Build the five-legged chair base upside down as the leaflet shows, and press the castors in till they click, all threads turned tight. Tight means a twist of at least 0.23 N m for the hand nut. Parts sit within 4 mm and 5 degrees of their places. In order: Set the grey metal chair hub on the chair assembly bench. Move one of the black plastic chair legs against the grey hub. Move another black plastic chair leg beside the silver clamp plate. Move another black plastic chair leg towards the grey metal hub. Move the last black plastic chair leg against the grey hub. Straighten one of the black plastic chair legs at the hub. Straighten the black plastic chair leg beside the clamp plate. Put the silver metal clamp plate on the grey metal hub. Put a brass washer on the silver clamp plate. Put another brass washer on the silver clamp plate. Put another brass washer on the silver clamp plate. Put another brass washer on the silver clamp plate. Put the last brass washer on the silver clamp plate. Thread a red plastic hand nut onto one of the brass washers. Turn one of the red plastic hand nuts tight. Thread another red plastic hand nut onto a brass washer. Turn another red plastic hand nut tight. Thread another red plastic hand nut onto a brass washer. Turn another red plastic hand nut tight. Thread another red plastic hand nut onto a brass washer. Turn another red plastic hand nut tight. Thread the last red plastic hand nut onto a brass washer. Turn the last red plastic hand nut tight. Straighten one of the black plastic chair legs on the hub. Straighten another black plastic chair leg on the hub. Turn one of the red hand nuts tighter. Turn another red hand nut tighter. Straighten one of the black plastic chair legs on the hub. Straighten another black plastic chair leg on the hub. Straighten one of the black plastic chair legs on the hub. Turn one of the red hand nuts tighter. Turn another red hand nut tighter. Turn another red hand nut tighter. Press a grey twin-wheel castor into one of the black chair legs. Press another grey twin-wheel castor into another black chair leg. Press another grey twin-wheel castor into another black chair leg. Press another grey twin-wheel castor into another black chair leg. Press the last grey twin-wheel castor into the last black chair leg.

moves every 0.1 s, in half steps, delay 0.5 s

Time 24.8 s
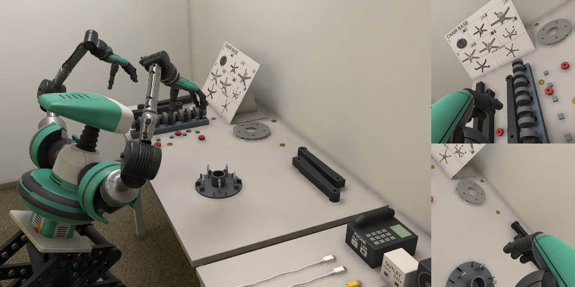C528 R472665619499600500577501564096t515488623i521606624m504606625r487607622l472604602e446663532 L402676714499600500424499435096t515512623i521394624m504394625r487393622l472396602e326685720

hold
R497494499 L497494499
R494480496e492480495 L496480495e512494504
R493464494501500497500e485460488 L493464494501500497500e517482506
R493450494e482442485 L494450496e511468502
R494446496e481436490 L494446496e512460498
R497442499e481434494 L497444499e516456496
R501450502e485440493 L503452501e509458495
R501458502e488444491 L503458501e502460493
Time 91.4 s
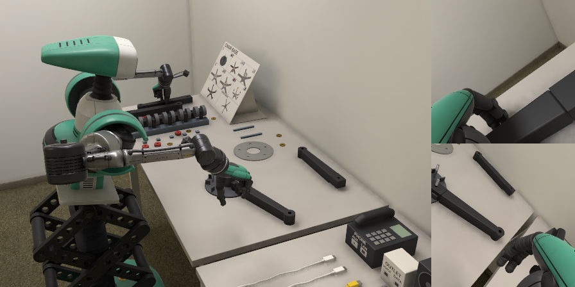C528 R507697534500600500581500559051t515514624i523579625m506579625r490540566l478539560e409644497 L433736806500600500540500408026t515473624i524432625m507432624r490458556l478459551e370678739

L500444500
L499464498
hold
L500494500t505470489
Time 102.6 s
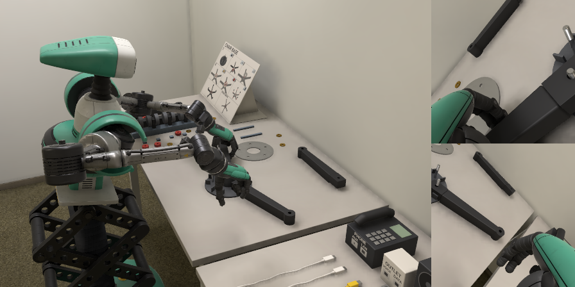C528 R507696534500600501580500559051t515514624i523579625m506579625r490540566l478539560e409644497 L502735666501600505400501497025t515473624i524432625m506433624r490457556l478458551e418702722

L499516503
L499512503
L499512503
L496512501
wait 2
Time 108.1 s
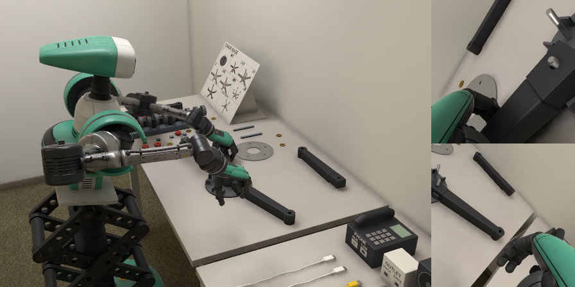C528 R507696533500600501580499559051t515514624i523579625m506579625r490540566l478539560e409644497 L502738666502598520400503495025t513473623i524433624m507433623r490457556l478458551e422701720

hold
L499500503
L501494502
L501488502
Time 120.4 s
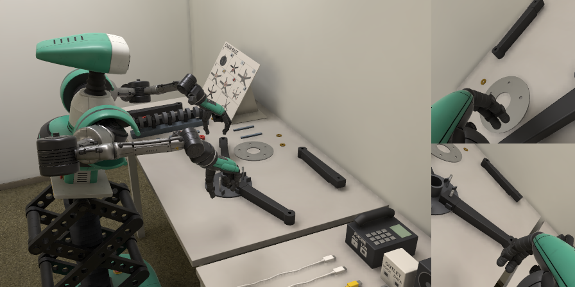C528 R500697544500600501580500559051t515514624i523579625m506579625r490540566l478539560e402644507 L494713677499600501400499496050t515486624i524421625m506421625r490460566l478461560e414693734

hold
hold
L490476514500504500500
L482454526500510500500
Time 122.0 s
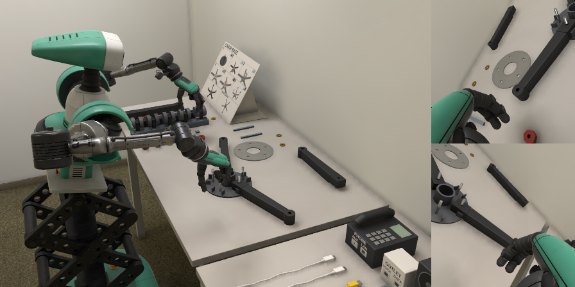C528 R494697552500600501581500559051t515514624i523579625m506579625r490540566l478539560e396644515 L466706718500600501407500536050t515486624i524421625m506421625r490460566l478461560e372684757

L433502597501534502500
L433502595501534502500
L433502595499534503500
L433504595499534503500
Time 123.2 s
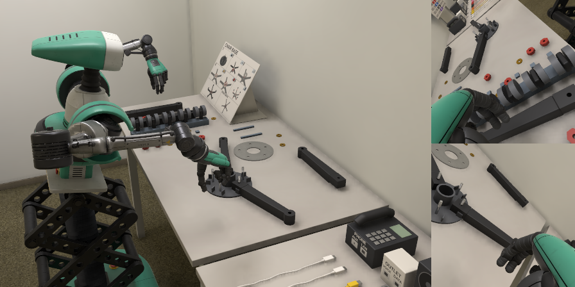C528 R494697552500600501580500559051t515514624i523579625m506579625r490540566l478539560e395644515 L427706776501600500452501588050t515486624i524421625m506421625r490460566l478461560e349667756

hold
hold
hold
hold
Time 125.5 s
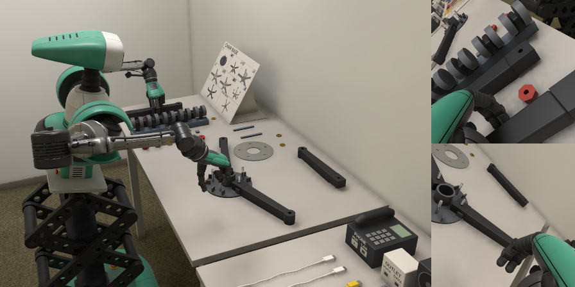C528 R494697552500600501580500559051t515514624i523579625m506579625r490540566l478539560e396644515 L420737784500600500464500593050t515486624i524421625m506421625r490460566l478461560e353676757

Lt500489500i500512500m500512500
Lt500498500i500501500m500501500
Lt501488497i499504499m500504498r500500498l501500498
Lt502475491i498510496m499510495r500500497
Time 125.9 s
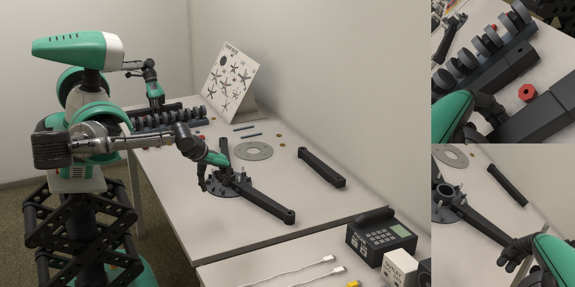C528 R494697552500600501581500559051t515514624i523579625m506579625r490540566l478539560e395644515 L420737784500600500464500593047t515484624i524423625m506423625r490460566l478461560e353675757

Lt503468488i498516495m499515494r500500497l501500497
Lt503471489r500500497
Lt503470489i498517495m499517494r500500497l501500497
Lr500500497
Lr500500497l500500498
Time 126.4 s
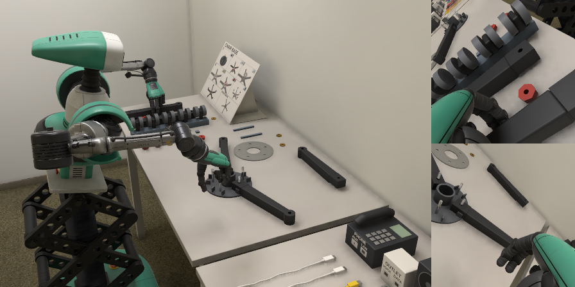C528 R494697552500600501581500559051t515514624i523579625m506579625r490540566l478539560e395644515 L420737784500600500464500593029t515475624i524431625m507432625r490460565l479461559e353675757

Lt504469488m500515494r500499497l500500498
hold
Lr500499498l500499498
hold
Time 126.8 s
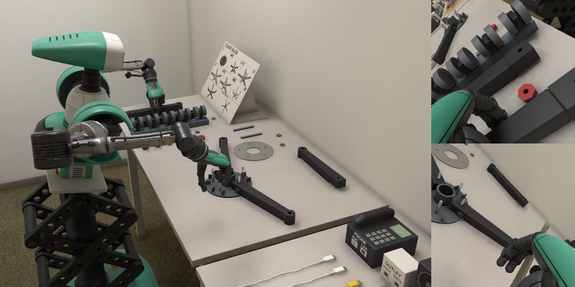C528 R494697552500600501580500559051t515514624i523579625m506579625r490540566l478539560e395644515 L420737784500600500464500593026t515473624i523432625m506433625r490460562l479461556e353675757

hold
Lt503469488r499499499l500499499
L500498500
L500488500
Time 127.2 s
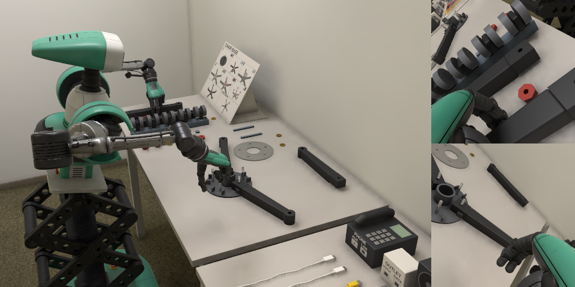C528 R494697552500600501581500559051t515514624i523579625m506579625r490540566l478539560e395644515 L420737784500600500464500593026t515474624i523433625m506433625r491460558l479461553e353675757

L500476500r500498499l500499499
L500456500
L499440498
L499428498
L500428500
L500438500
L500454500
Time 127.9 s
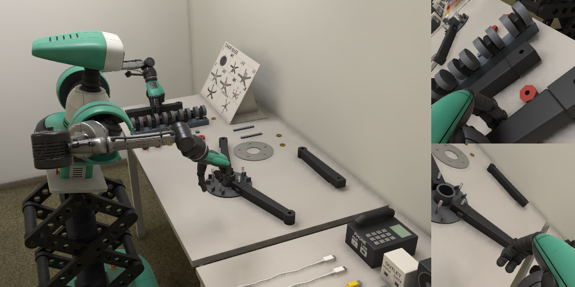C528 R494697552500600500580500559051t515514624i523579625m506579625r490540566l478539560e395644515 L420735784500600500464500593026t515473624i523433625m506433625r490458556l478459551e353675757

L500474500
hold
hold
hold
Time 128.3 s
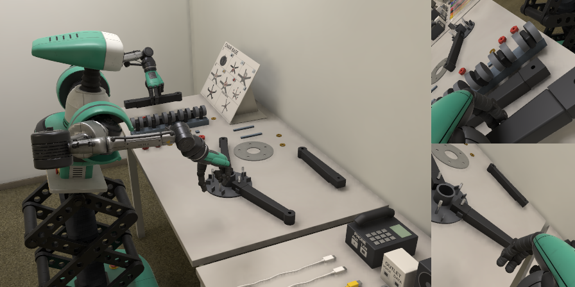C528 R494697552500600500581500559051t515514624i523579625m506579625r490540566l478539560e395644515 L420721784500600500464500593026t515473624i523433625m506433625r490457556l478458551e352672757

L499498498 B497498500
B490494500
B479489500
B467483500
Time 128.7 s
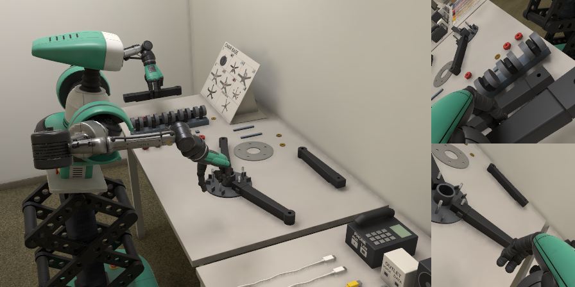C528 R494697552500600500581500559051t515514624i523579625m506579625r490540566l478539560e395644515 L420715784500600500464500593026t515473624i523433625m506433625r490457556l478458551e352671757

B458478500
B453475500
B450474500
B450474500
B453475500
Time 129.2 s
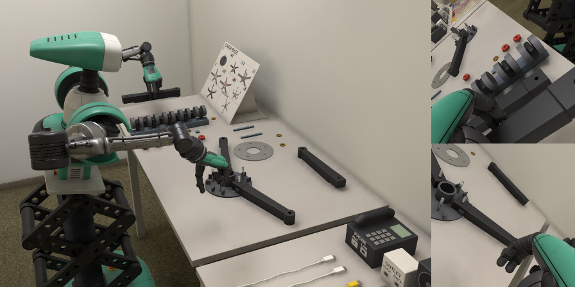C528 R492697549499600500580501559051t515514624i523579625m506579625r490540566l478539560e392644511 L418716781499600500464500593026t515473624i523433625m506433625r490457556l478458551e349671753

B458478500
B466482500
B477488500
B489494500
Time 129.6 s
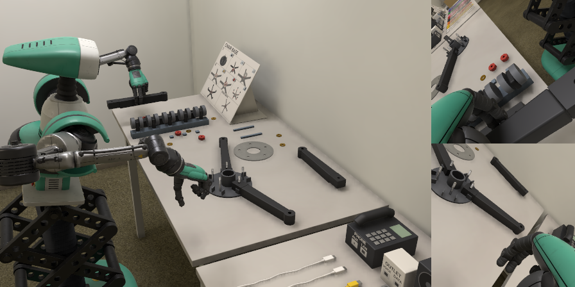C528 R477697532500600501581500559051t515514624i523579625m506579625r490540566l478539560e378644495 L403715764500600500464500593026t515473624i523433625m506433625r490457556l478458551e335671737

hold
hold
hold
hold
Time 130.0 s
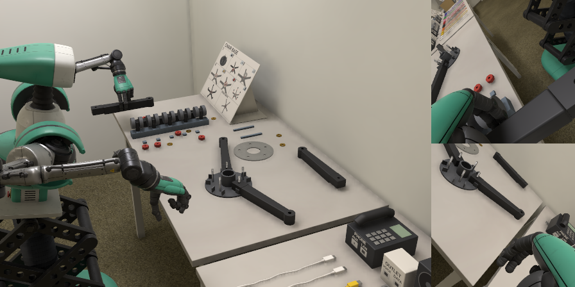C528 R463696516500600501581500559051t515514624i523579625m506579625r490540566l478539560e365644480 L390715748500600501464499593026t515473624i523433625m506433625r490457556l478458551e321671722

L504470488500494500500
L516448479500486500500
L541448460500470500500
L563462439501456497500
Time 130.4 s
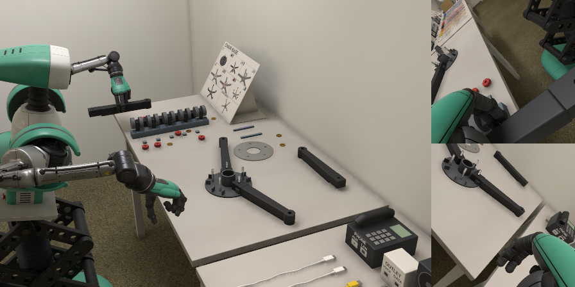C528 R462697515500600501581500559051t515514624i523579625m506579625r490540566l478539560e363644477 L388716747500600500464500593026t515473624i523433625m506433625r490457556l478458551e319671719

L577478425501446497500
L582488421499442498500t502469488
L584496422499440496500
L586498421500440496500
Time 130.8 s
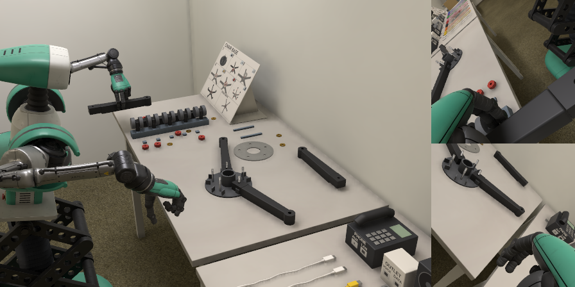C528 R461696514500600501581500559051t515514624i523579625m506579625r490540566l478539560e363644477 L389712745500600500461500592026t515473624i523433625m506433625r490457556l478458551e318670719

L585498420501440497500
L584498416499440498500
L581496413499440498500
L578496410501440497500
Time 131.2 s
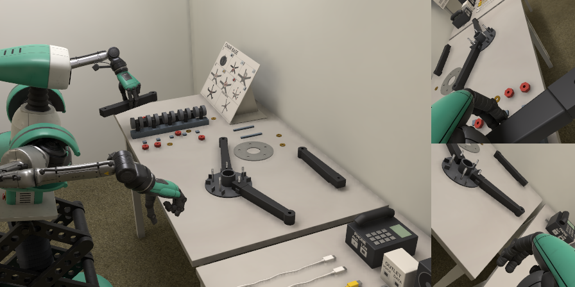C528 R462697515500600500581500559051t515514624i523579625m506579625r490540566l478539560e363644477 L402706732499600501434499575026t515473624i523433625m506433625r490457556l478458550e314665718

L574496405501438497500
L570498402501436497500e616566496
L565498399502436499500e635556484
L562496396504436499500
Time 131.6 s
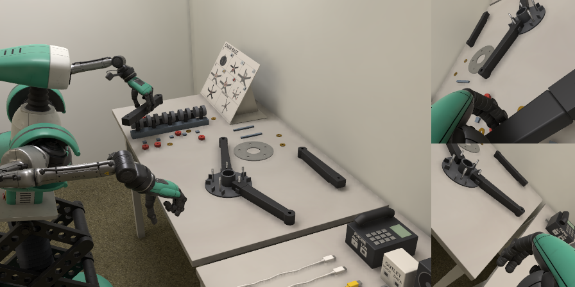C528 R462697515500600500581500559051t515514624i523579625m506579625r490540566l478539560e363644477 L421706713498600502406498535026t514473624i523433625m506433625r490457556l478458551e318669719

L556498392504436500500
L550496392503438501500
L542498395503440501500e638492430
L539496396503444501500e621446436
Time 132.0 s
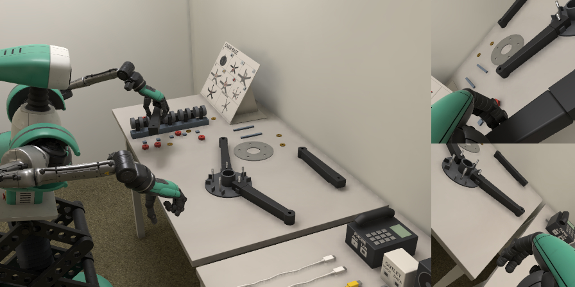C528 R462696515500600500581500559051t515514624i523579625m506579625r490540566l478539560e363644477 L436706694498600501400498491026t514473624i523433625m506433625r490457556l478458551e337683720

L538496394503444501500e611390438
L539496392502440499500e603360422
L539502398502438499500e589376401
L538510405500442500500e575414385
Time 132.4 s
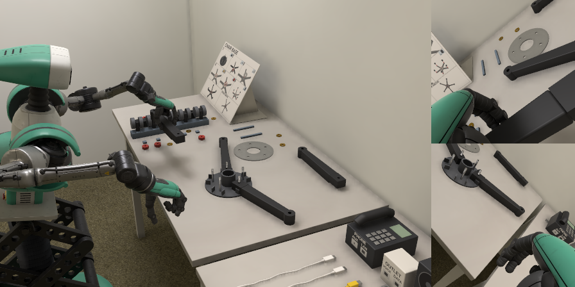C528 R462697515500600500581500559051t515514624i523579625m506579625r490540566l478539560e363644477 L448706673498600502415499447026t514473624i523433625m506433625r490457556l478458550e368691710

L529524429500456500500e550454405
L519534459499474498500e528480438
L509528484499488498500e511494472
hold
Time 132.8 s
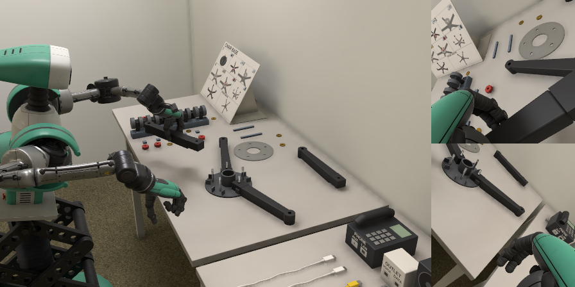C528 R462697515500600500581500559051t515514624i523579625m506579625r490540566l478539560e363644477 L456706651496600502444499417026t514473624i523433625m506433625r490457556l478458550e392672695

L500498500
Lt504469488m499516493
hold
L500510496498500501500e502498495
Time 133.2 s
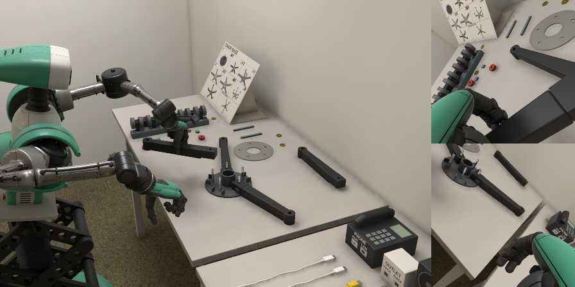C528 R462697514500600501580500559051t515514624i523579625m506579625r490540566l478539560e363644477 L462711637495600502472500404026t514473624i523433625m506433625r490457556l478458550e404660676

L502526493498498501500e503494490
L502534493500496500500e505492485
L500530494500496500500e506490483
L500522496e504494488
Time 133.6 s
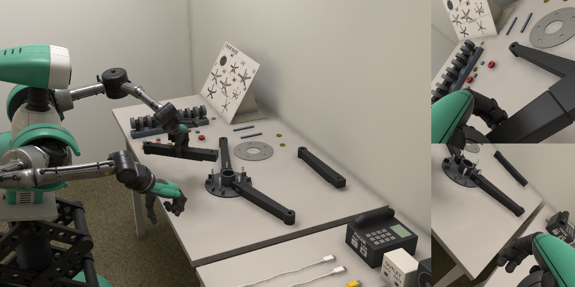C528 R462697514500600501581500559051t515514624i523579625m506579625r490540566l478539560e363644477 L463713636496600501475500403026t514473624i523433625m506433625r490457556l478458550e404660675

L499512498e502494493
L498510501
L498510501
L500514500
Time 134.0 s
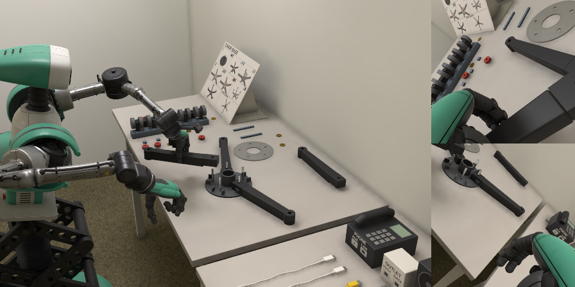C528 R462697515500600500581500559051t515514624i523579625m506579625r490540566l478539560e363644477 L463719634495600501477500403026t514473624i523433625m506433625r490457556l478458550e405660673

L500516500
L500512500
hold
hold
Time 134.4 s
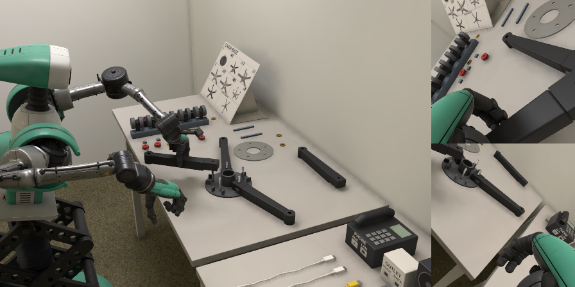C528 R462697514500600501581500559051t515514624i523579625m506579625r490540566l478539560e363644477 L463723634495600500478499403026t514473624i523433625m506433625r490457556l478458550e405659672

hold
hold
hold
hold
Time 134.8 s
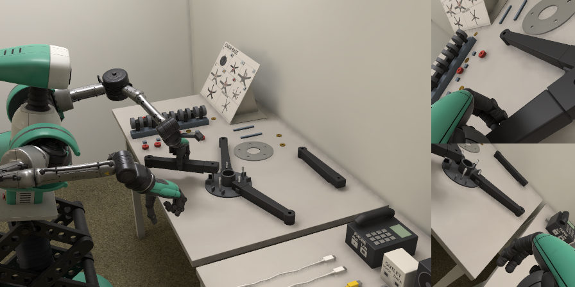C528 R462697515500600501580500559051t515514624i523579625m506579625r490540566l478539560e363644477 L463726634495600500478499403026t514473624i523433625m506433625r490457556l478458550e406660672

L498496501
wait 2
L499508498501500502500
L499518498
L500522500
L498520501
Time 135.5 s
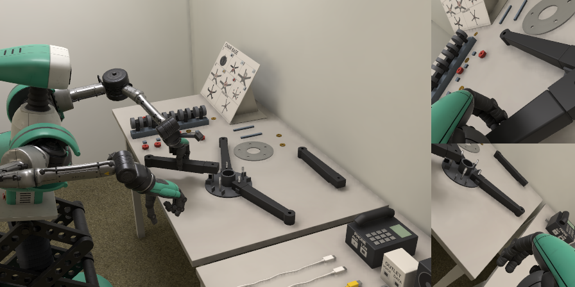C528 R462697515500600501581500559051t515514624i523579625m506579625r490540566l478539560e363644477 L463726634495600500478499403026t514473624i523433625m506433625r490457556l478458550e406660672

L497516497
L499510496501500502500
L501504502501502502500
L502502506500504500500
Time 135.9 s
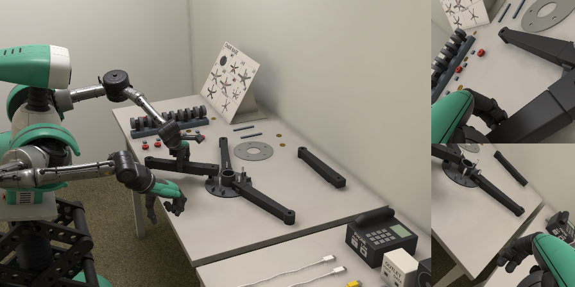C528 R462697514500600501581500559051t515514624i523579625m506579625r490540566l478539560e363644477 L463728634494600501478499403026t514473624i523433625m506433625r490457556l478458550e406662671

L500500506
L501500504500500500500
L499500496498496501500
L497504492500494500500
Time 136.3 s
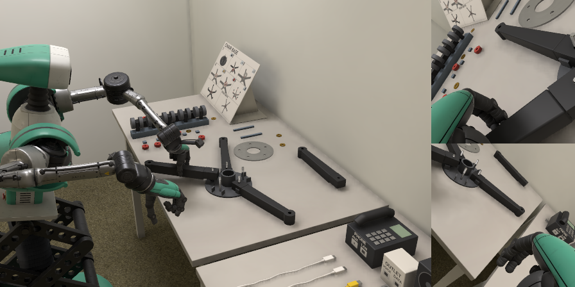C528 R462697515500600501581500559051t515514624i523579625m506579625r490540566l478539560e363644477 L463732633493600501478499403026t514473624i523433625m506433625r490457556l478458550e406664670

L498512494499498496500
L498518501498502494500
L497516503498502494500
L497512503
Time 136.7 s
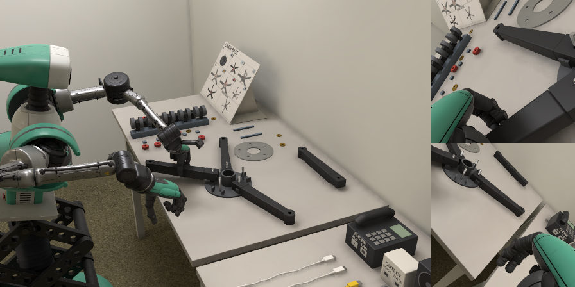C528 R462697515500600500581500559051t515514624i523579625m506579625r490540566l478539560e363644477 L463732635493600501477499403026t514473624i523433625m506433625r490457556l478458550e406664671

L498508501501500497500
hold
hold
hold
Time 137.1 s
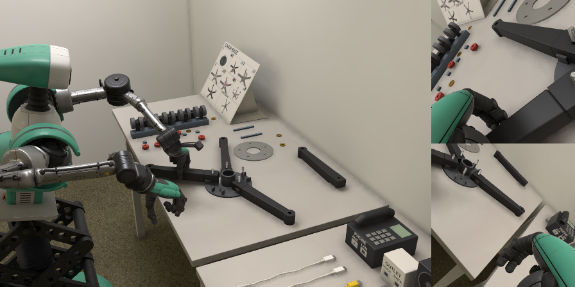C528 R462697514500600501581500559051t515514624i523579625m506579625r490540566l478539560e363644477 L463735634496600499478498403026t514474624i523433625m506433625r490457556l478458550e406666671

hold
L501498502500502500500
hold
hold
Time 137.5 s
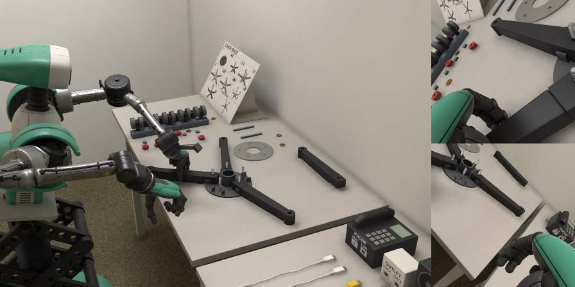C528 R462697515500600501581500559051t515514624i523579625m506579625r490540566l478539560e363644477 L463737634497600500477499403026t514474624i523433625m506433625r490457556l478458550e406667672

hold
Lt502484496i499508498m500508497
Lt501500500i500501500m500501500
Lt500501500i500499500m500499500
Lt500501500i500498500m500498500
Lt500501500i500498500m500498500
Lt500501500i500497500m500497500
Lt500508499i500492500m500492500r500502504l500501503
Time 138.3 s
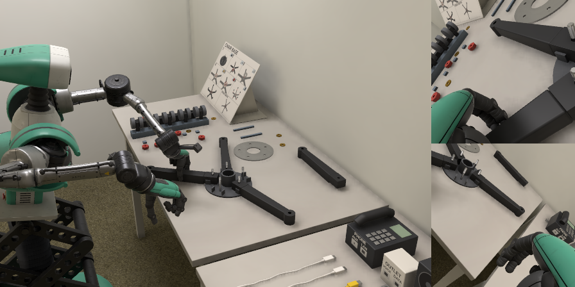C528 R462697515500600501581500559051t515514624i523579625m506579625r490540566l478539560e363644477 L463737634497600500477499403026t514474624i523433625m506433625r490457556l478458550e406667672

Lt500509500i500490500m500491500
Li500494500r500502507l501502506
Lr500500504l501501503
Lr500500504l501502503
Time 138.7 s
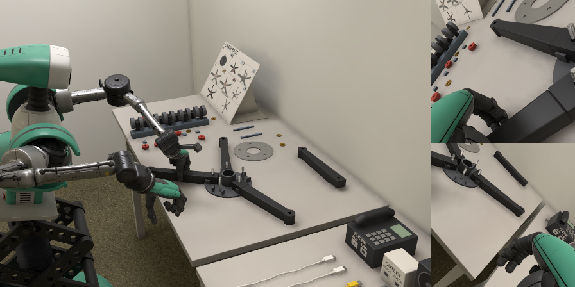C528 R462697514500600501581500559051t515514624i523579625m506579625r490540566l478539560e363644477 L463737634497600500477499403031t515477625i523430625m506431625r490457556l478458550e406666672

Ll501501503
Lr500500502
Lr500500502
Lr500501501
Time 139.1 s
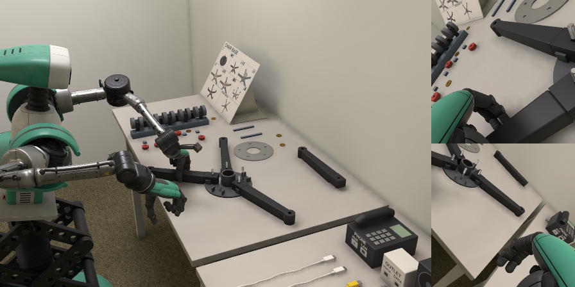C528 R462697515500600501581500559051t515514624i523579625m506579625r490540566l478539560e363644477 L463737634497600500477499403049t515485624i523421625m506422625r490459560l478460554e406666672

Lr500501501l500500501
hold
hold
hold
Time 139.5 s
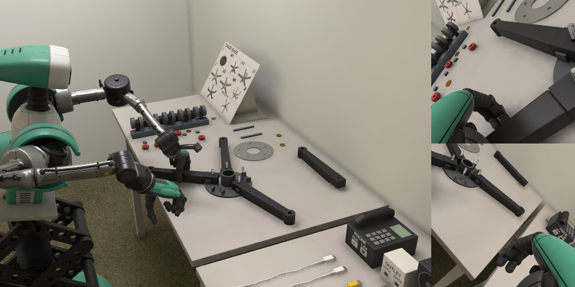C528 R462697515500600501581500559051t515514624i523579625m506579625r490540566l478539560e363644477 L463737634497600500477499403050t515486624i523421625m506421625r490459565l479461559e406666672

hold
L500490500
L500474500e499482503
L500454500e497470503
L500438500
L498426501499500498500
L497422499
L500426500499500498500
L500444500499500498500e494466500
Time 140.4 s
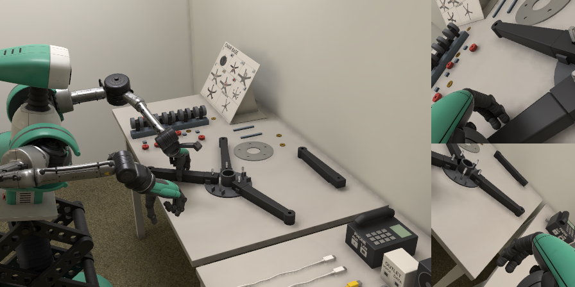C528 R462697515500600501581500559051t515514624i523579625m506579625r490540566l478539560e363644477 L463735634497600500477499403050t515486624i523421625m506421625r490460566l479461560e406665672

L500466500e493466498
L500484500
hold
hold
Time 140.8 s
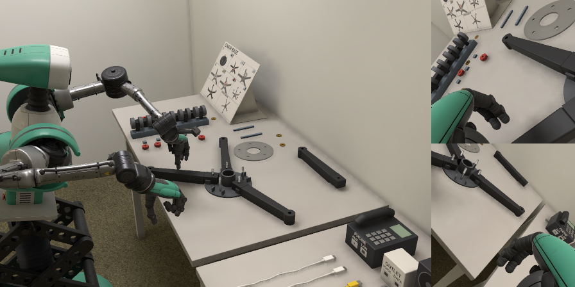C528 R462697514500600501581500559051t515514624i523579625m506579625r490540566l478539560e363644477 L463720634499600499476499403050t515486624i523421625m506421625r490460566l479461560e404658674

L494496524502506499500
L487492552502516499500
L480488580500524500500
L476486596500528500500
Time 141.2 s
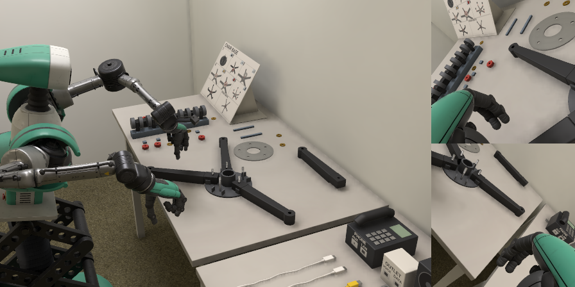C528 R462697514500600501580500559051t515514624i523579625m506579625r490540566l478539560e363644477 L463712634500600499476499403050t515486624i523421625m506421625r490460566l479461560e403652674

L475486605500530500500e424488596
L475486605500532500500e415486589
L472486604500532500500
L466486604500530500500
